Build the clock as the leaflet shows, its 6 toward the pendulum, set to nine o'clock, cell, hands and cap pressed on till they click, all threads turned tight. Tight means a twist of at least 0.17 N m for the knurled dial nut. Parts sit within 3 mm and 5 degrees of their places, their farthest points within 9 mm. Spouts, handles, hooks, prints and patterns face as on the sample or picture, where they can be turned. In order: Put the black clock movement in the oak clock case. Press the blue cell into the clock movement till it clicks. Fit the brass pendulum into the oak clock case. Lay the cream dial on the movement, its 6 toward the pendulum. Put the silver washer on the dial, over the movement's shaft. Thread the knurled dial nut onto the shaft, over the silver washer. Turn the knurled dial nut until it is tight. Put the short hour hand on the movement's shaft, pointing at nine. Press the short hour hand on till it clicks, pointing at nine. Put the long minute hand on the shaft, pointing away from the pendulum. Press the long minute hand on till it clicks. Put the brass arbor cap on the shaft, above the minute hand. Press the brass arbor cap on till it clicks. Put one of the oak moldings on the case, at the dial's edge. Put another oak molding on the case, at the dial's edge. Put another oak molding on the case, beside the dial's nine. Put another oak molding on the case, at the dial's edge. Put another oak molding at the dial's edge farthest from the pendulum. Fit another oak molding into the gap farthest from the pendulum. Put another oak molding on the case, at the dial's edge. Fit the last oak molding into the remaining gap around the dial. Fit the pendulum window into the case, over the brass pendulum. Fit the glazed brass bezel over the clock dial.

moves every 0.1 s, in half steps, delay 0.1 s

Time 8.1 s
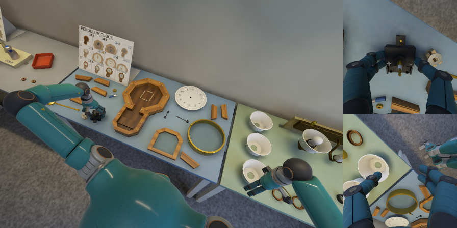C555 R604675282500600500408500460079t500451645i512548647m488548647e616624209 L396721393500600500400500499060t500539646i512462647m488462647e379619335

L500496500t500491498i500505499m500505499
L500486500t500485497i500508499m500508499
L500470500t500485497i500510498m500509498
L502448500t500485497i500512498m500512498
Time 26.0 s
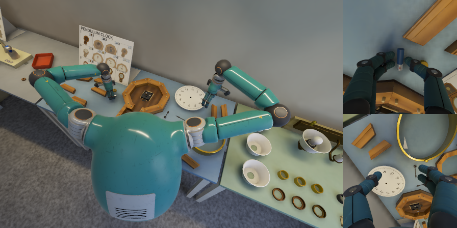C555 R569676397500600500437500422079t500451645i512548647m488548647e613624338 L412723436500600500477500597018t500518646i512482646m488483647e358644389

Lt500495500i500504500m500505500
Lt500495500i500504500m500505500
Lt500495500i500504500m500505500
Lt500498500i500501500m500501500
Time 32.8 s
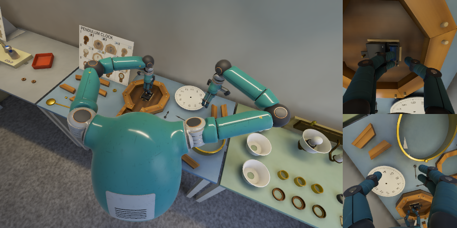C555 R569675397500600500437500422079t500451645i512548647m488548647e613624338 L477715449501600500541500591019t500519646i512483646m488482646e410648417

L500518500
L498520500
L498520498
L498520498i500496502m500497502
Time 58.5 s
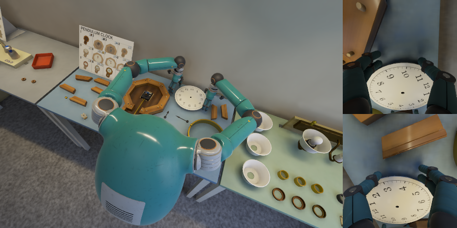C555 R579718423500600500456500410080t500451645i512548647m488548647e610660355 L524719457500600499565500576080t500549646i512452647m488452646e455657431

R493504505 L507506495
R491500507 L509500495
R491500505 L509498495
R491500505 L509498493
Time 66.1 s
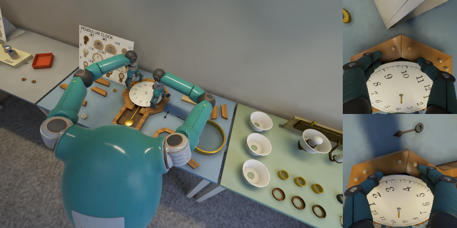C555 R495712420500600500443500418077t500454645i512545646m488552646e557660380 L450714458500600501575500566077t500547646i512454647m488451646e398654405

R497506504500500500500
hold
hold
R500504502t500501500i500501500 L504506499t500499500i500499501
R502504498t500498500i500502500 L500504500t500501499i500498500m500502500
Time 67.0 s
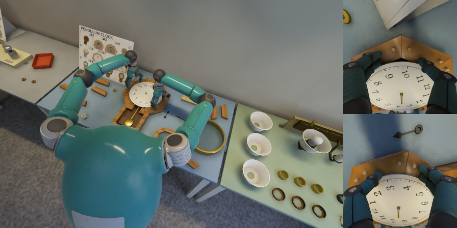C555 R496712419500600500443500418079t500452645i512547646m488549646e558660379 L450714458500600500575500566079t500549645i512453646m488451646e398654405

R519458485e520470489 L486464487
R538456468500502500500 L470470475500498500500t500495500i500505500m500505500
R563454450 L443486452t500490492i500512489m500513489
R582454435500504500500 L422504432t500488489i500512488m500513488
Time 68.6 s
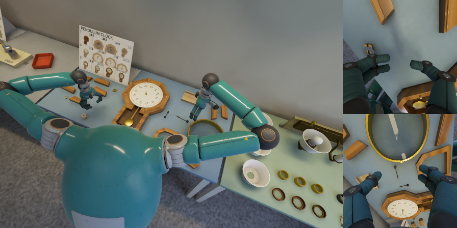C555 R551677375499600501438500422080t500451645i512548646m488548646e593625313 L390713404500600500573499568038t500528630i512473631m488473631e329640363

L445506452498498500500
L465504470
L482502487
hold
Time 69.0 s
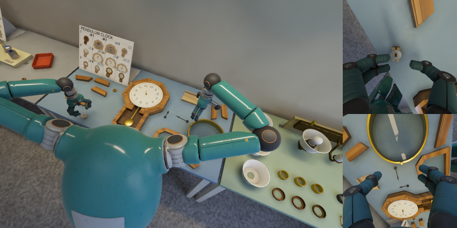C555 R552676375500600500437500422080t500451645i512548646m488548646e593624312 L378714393501600500572500569038t500528630i512473631m488473631e324630347

hold
L500500500
L500502500
L500516498
L499530496
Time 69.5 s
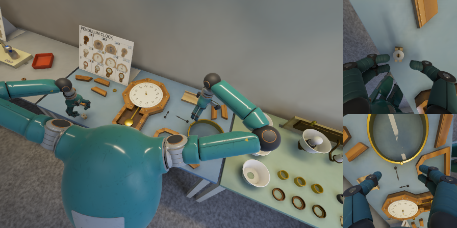C555 R552676375500600500437500422080t500451645i512548646m488548646e593624312 L377714393501600500572500569038t500528630i512473631m488473631e324630347

L499534496502502502500
L500532498
L500530498
L500526500
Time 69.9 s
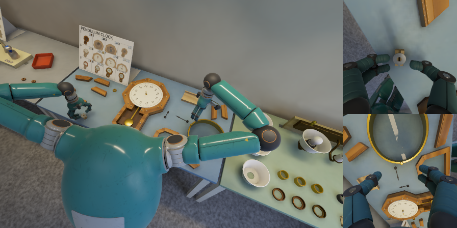C555 R552676375500600500437500422080t500451645i512548646m488548646e593624312 L377721392500600500573500568038t500528630i512473631m488473631e324632349

L500516500
hold
hold
Lt500496500i500504500m500504500
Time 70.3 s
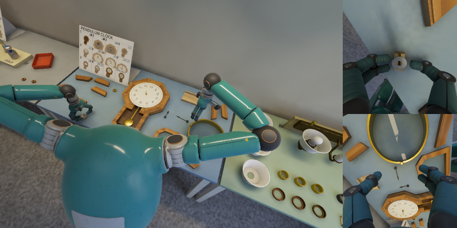C555 R552676375500600500437500422080t500451645i512548646m488548646e593624312 L377724392500600500573500568038t500528630i512473631m488473631e324634350

Lt500495500i500505500m500505500
Li500505500m500505500
Lt500497500i500505500m500505500
Lt500498500i500505500m500505500
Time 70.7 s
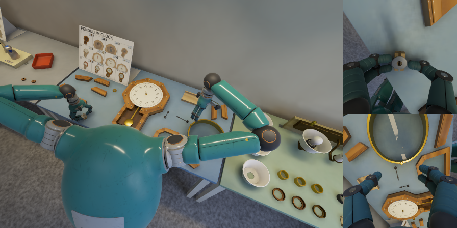C555 R552676375500600500437500422080t500451645i512548646m488548646e593624312 L377724392500600500573500568028t500523630i512478631m488478631e324634350

Lt500498500i500505500m500505500
Lt500497500i500505500m500505500
Lt500502500i500505500m500499500
Lt500499498i500501499m500501499
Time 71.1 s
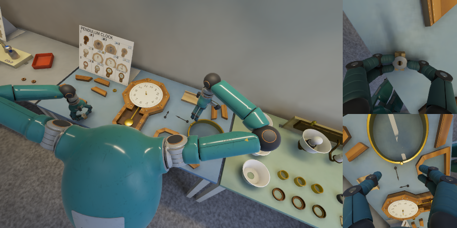C555 R552676375500600500437500422080t500451645i512548646m488548646e593624312 L377724392500600500573500568023t500523630i512483631m488482631e324634350

Lt500497498i500501499m500502499
Lt500497498i500499499m500502499
Lt500497500i500501500m500503500
Lm500503499
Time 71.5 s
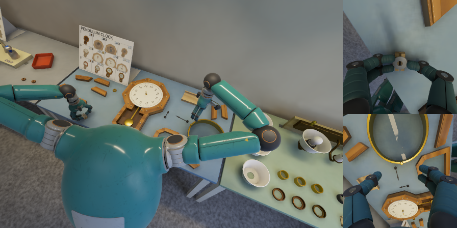C555 R552677375500600500437500422080t500451645i512548646m488548646e593624312 L377724392500600500573500568022t500522628i512483630m488482630e324634350

hold
hold
L500494500t500497499i500502499m500504499
L500488500
L500482500i500503499
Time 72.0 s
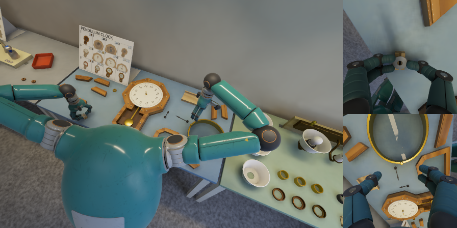C555 R552677375500600500437500422080t500451645i512548646m488548646e593624312 L377723392500600500573500568021t500521629i512484630m488483630e324633349

L500476500m500504499
L500460500
L504444503
L528434513
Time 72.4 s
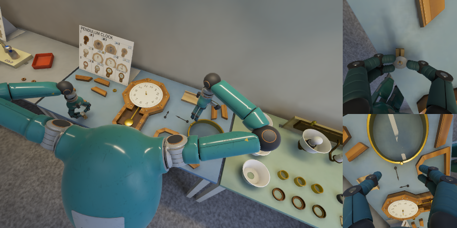C555 R552676375500600500437500422080t500451645i512548646m488548646e593624312 L377716392500600500573500568021t500521630i512484630m488483631e324631347

L558438526
L586462541e525544590
L605486551
L612498554
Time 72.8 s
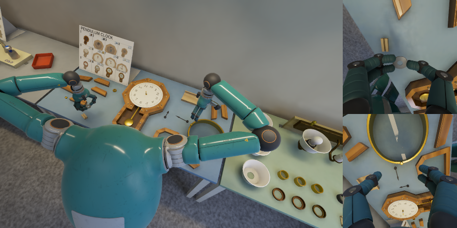C555 R552677375500600500437500422080t500451645i512548646m488548646e593624313 L394706401500600500573500568020t500521629i512485630m488483631e330638364

L613500552
L611500552
L611500552
L613500552e598522578
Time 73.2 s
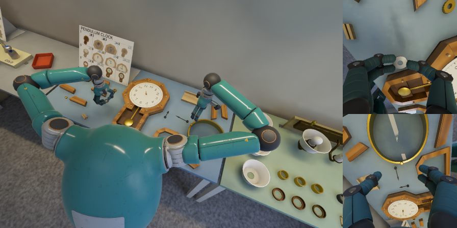C555 R552676375500600500437500422080t500451645i512548646m488548646e593624313 L415705411499600500573501568020t500521630i512484630m488484630e343647382

L613500552
L613500552
L611500550
L613498552
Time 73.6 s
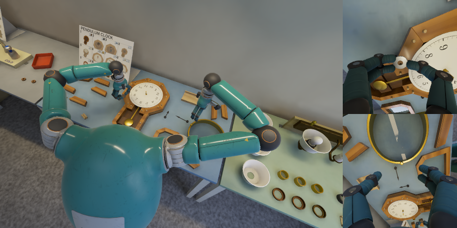C555 R552677375500600500437500422080t500451645i512548646m488548646e593624313 L443705424499600499573501568020t500521630i512484630m488484630e373652401

L609500551
L601500548
L592500544
L570500532
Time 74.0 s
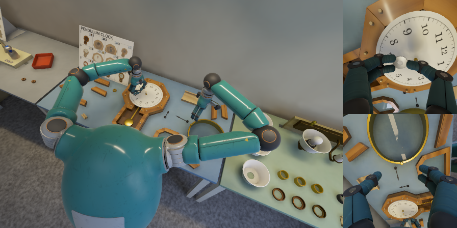C555 R552677375500600500437500422080t500451645i512548646m488548646e593624313 L465705435499600499573501568020t500521630i512484630m488484630e398652405

L545500522
L520500512
hold
hold
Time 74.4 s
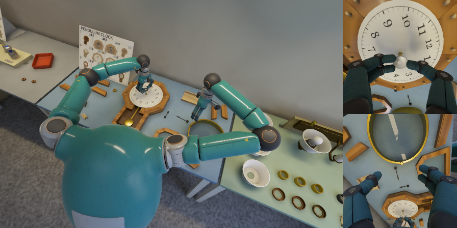C555 R552676375500600500437500422080t500451645i512548646m488548646e593624312 L471705438500600500573501568020t500521630i512484630m488484630e405651405

hold
L500508500
L502518500
L502522500
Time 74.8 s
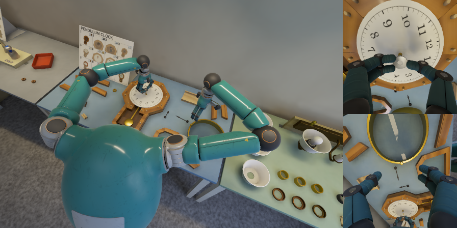C555 R552676375500600500437500422080t500451645i512548646m488548646e593624312 L471707438500600500573500568020t500521630i512484630m488484630e405652405

L500522500
L500524500
L500524500
L500524500
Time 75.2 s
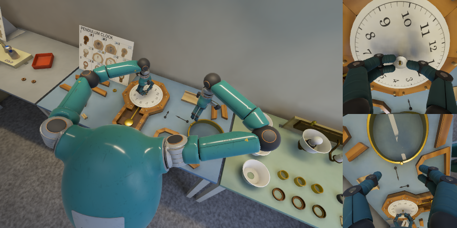C555 R552676375500600500437500422080t500451645i512548646m488548646e593624312 L471712438500600500573500568020t500521630i512484630m488484630e405654405

L500522500
L500512500
hold
hold
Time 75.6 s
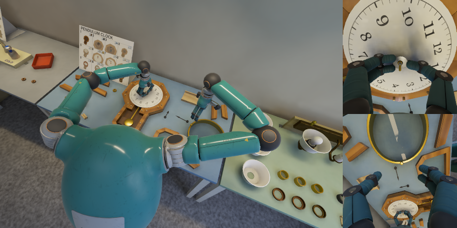C555 R552676375500600500437500422080t500451645i512548646m488548646e593624312 L471715438500600500573500568020t500521630i512484630m488484630e405657405

L500506500t500498499i500501499m500501499
L500510500t500501500i500501500m500501500
L500508500t500502500i500498500m500498500
Lt500503500i500497500m500497500
Lt500504500i500495500m500495500
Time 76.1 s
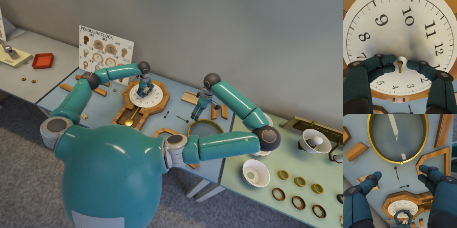C555 R552677375500600500437500422080t500451645i512548646m488548646e593624312 L471717438500600500573500568021t500522630i512484630m488484630e405657405

Lt500507500i500490500m500491500
Li500490500m500491500
L500494500
L498480500t500501500
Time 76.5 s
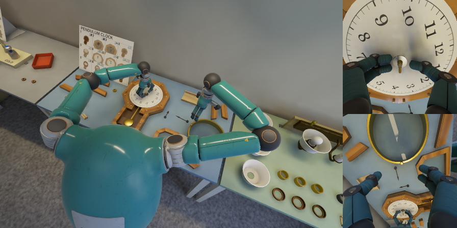C555 R552677375500600500437500422080t500451645i512548646m488548646e593624312 L471717438500600500573500568038t500529630i512474631m488474631e405657405

L498464500
L494454501500492500500
L483450505500480500500t500495500i500504500m500504500
L458468511500452500500t500493498i500504499m500504499
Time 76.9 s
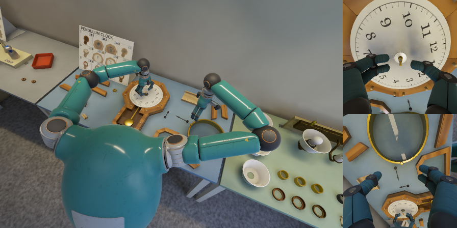C555 R552676375500600500437500422080t500451645i512548646m488548646e593624312 L471710438500600500571500570040t500530629i512472631m488472631e404654405

L434490515500424500500t500496500i500503500m500503500
L424500517500410500500t500495499i500503499m500503499
L422502519500408498500t500491496i500508497m500508497
L424500519500408498500t500501500i500501500m500502500
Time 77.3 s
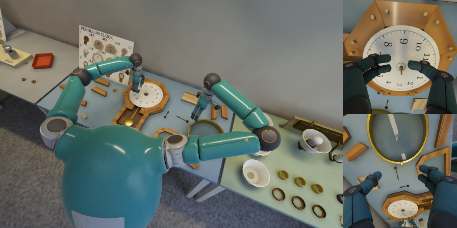C555 R552677375500600500437500422080t500451645i512548646m488548646e593624312 L458706441500600500529500596031t500524629i512476630m488476630e394652405

L422500519500408500500m500498501
L422500519500408500500t500506503m500496502
L422502519500408500500i500498501
L422500519500406500500
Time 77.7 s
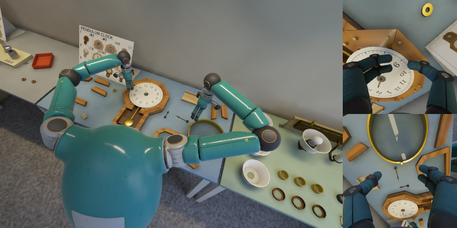C555 R552677375500600500437500422080t500451645i512548646m488548646e593624312 L441706445500600500461500592029t500524629i512477630m488477630e380653403

L424500517500406500500
L424500517500408500500
L424506517500410500500
L432524517500422498500e460502483
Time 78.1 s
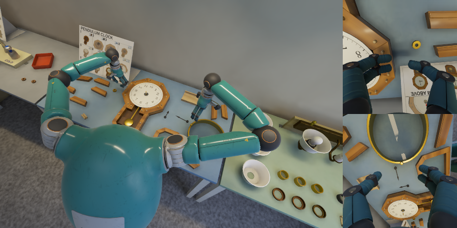C555 R552676375500600500437500422080t500451645i512548646m488548646e593624312 L422706449500600500407500538031t500525630i512477630m488476630e367653398

L447544513500438498500
L470548507500464500500
L489542502500486502500
L500524500
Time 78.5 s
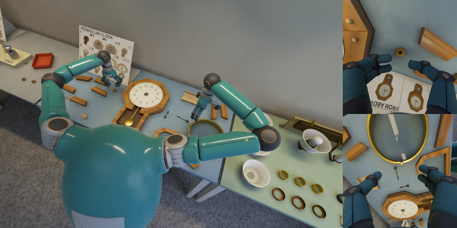C555 R552676375500600500437500422080t500451645i512548646m488548646e593624312 L413715451500600500400500500031t500525630i512477630m488476630e363656396

hold
hold
L500514500
L500528500
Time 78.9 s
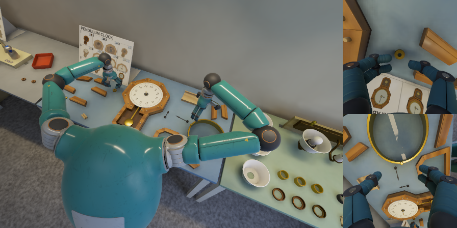C555 R552676375500600500437500422080t500451645i512548646m488548646e593624312 L413716451500600500400500499031t500525630i512477630m488476630e363656396

L500532498
L500528500
L498526500
L500522500
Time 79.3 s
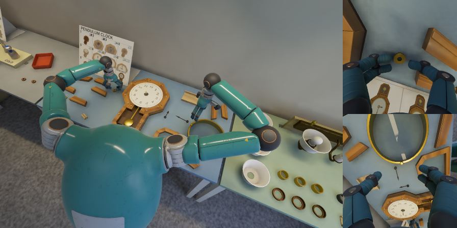C555 R552676375500600500437500422080t500451645i512548646m488548646e593624312 L413723451500600500400500499031t500525630i512477630m488476630e363659396

L500520500
L500518500
L500512500
hold
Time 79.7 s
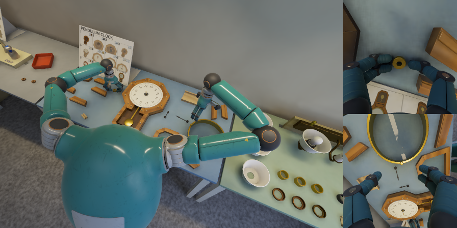C555 R552677375500600500437500422080t500451645i512548646m488548646e593624312 L413727451500600500400500499031t500525630i512477630m488476630e364661396

Lt500494500i500504500m500504500
hold
Li500504500m500505500
Lt500497500i500504500m500504500
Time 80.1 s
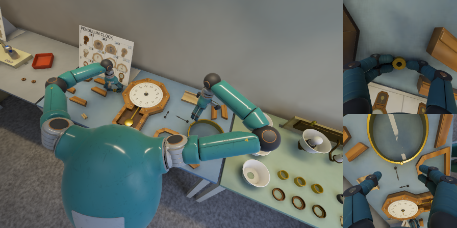C555 R552677375500600500437500422080t500451645i512548646m488548646e593624312 L413727451500600500400500499023t500520629i512480630m488480630e364662396

Li500504501m500504501
Lt500503501i500504501m500499501
Lt500501500i500499500m500500501
Lt500498498i500501499m500501499
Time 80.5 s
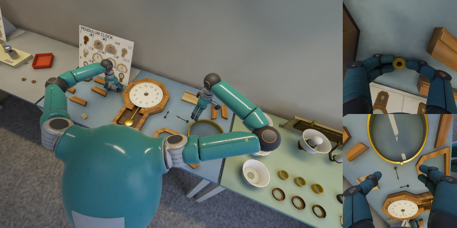C555 R552677375500600500437500422080t500451645i512548646m488548646e593624312 L413727451500600500400500499021t500521630i512483630m488482631e364662396

Lt500495497i500502498m500503498
Lm500504498
Lt500495498i500504499m500505499
hold
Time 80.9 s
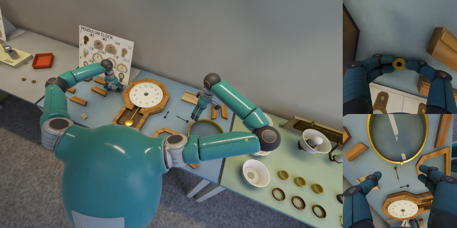C555 R552677375500600500437500422080t500451645i512548646m488548646e593624312 L413727451500600500400500499019t500519628i512483629m488482629e364662396

Lt500496499m500504499
hold
Lt500495499i500504499m500505499
L498500500
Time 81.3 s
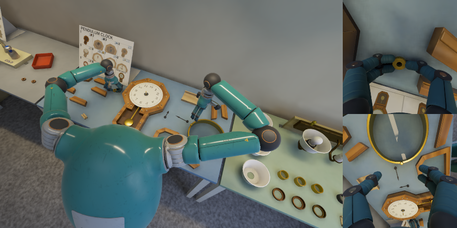C555 R552677375500600500437500422080t500451645i512548646m488548646e593624312 L413727451500600500400500499019t500519628i512483630m488483630e364662396

L498496500
L498490500
L500484500
L502480500
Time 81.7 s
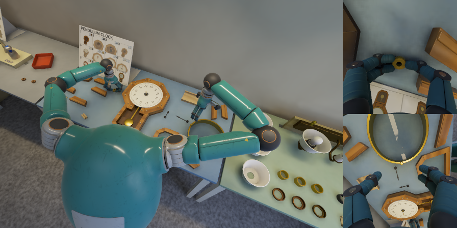C555 R552676375500600500437500422080t500451645i512548646m488548646e593624312 L412725451500600500400500499019t500518629i512483631m488483631e363661396

L502474500
L500464500
L500444500
L500424500
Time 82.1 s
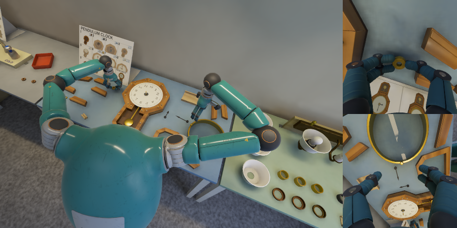C555 R552676375500600500437500422080t500451645i512548646m488548646e593624312 L413719451500600500400500499019t500518629i512483631m488483631e363658396

L500412500
L500414500
L500434498i500505497m500505497
L500456500
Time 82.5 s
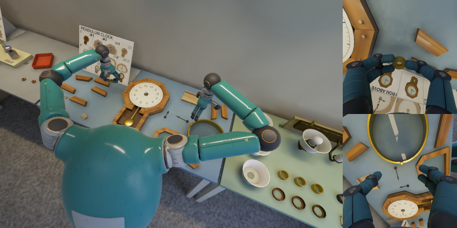C555 R552676375500600500437500422080t500451645i512548646m488548646e593624312 L413701451500600500400500500019t500518629i512483631m488483631e363651396

L500478500
hold
hold
hold
B500498496
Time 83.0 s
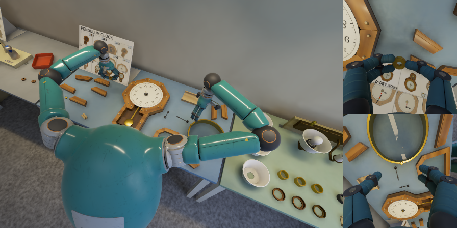C555 R552677375500600500437500422080t500451645i512548646m488548646e593624312 L413697451500600500400500500019t500518629i512483630m488483631e363648396

B499492485
B497484470
B495476456
B493472447
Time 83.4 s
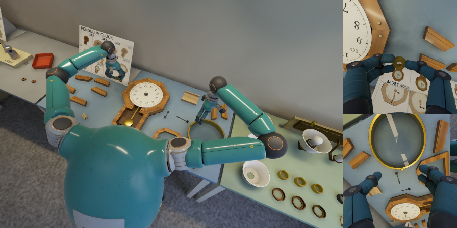C555 R564676365500600500431500427080t500451645i512548646m488548646e600624299 L431697452500600500400500508019t500518629i512483630m488483631e377648402

B493470444
B493472447
B494475453
B496481465
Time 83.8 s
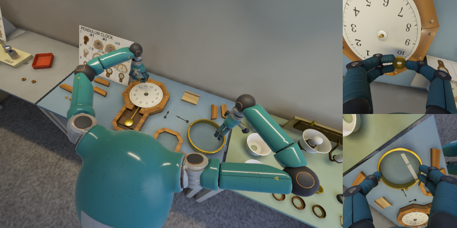C555 R586677342500600501421500439080t500451645i512548646m488548646e610624271 L468697449499600500403500524019t500518629i512483630m488483631e407648408

B498490480
L495502503500500498500
hold
hold
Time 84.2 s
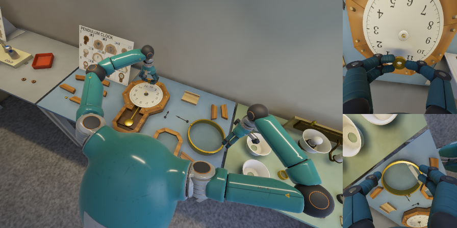C555 R589676336500600500418500442080t500451645i512548646m488548646e611624265 L475697448500600500404500527019t500518629i512483630m488483631e413648409

hold
hold
hold
hold
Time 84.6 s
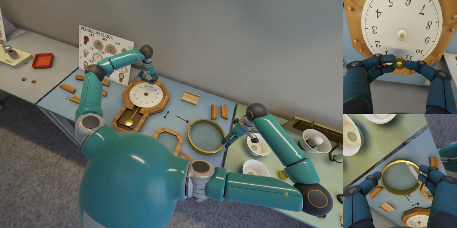C555 R589677336500600500418500442080t500451645i512548646m488548646e611624265 L476697448500600500404500527019t500518629i512483630m488483631e413648409

hold
hold
L496508489500494500500
L492518478500486500500
L485530467500478500500
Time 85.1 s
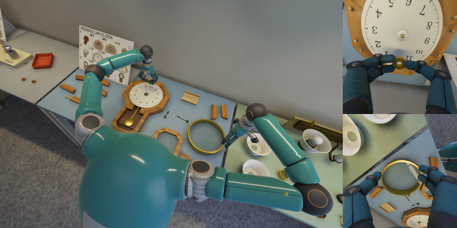C555 R589677336500600500418500442080t500451645i512548646m488548646e611624265 L475698447500600500403500525019t500518629i512483630m488483631e412648409

L483536458500472500500
L484534463500474500500
L488522474500482500500
L494512487
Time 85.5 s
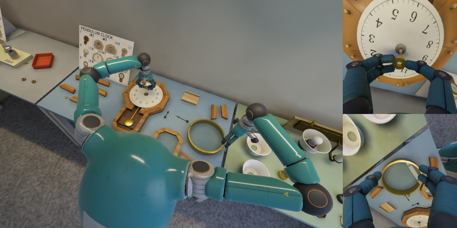C555 R589676336500600500418500442080t500451645i512548646m488548646e611624265 L472705438500600500400500506019t500518629i512483630m488483631e404651407

L499504496498498500500t500496499m500506497
hold
hold
L500506500
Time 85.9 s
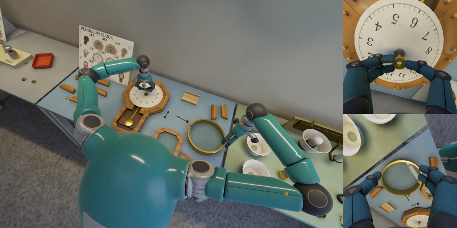C555 R589676336500600500418500442080t500451645i512548646m488548646e611624265 L471706437500600500400500504019t500519630i512483630m488483630e404652407

L502512498
L502518498
L500520500
L500522500
